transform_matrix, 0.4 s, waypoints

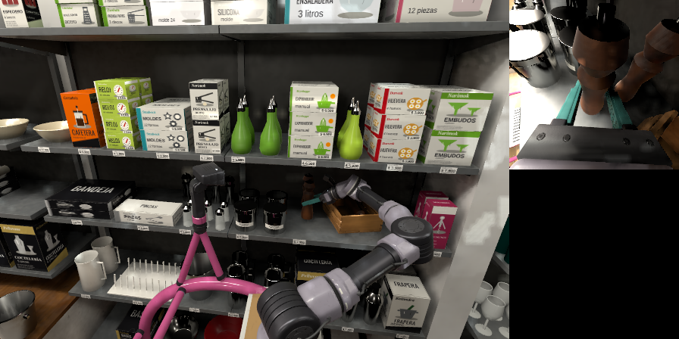R 292 597 94, -76 35 -54, 42 91 0, 41. Camera 213 -615 741, -13 92 -38, 99 14 0
matrix: -0.493 0.421 -0.761 0.292 0.230 0.907 0.353 0.597 0.839 -0.001 -0.544 0.094; gripper: 0.041

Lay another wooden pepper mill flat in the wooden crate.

matrix: -0.597 0.237 -0.766 0.316 -0.163 0.900 0.405 0.592 0.785 0.367 -0.499 0.139; gripper: 0.031
